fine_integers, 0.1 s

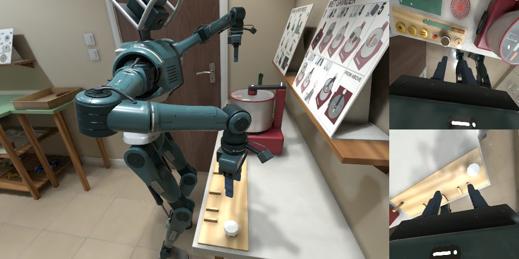R 350 -450 135, 0 0 -100, -39 -92 0, 62. L 420 246 375, -2 1 -100, -12 -99 0, 32. Base. Camera 306 -905 551, -11 88 -45, 99 8 -7
35043,-44996,13473,-30781,6193,60,6155,42017,24561,37528,-31304,1872,246,3173,0,0,0

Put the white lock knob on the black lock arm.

34296,-49535,10273,-30781,6614,85,6155,42038,24562,37517,-31297,1872,250,3173,-7,-19,0
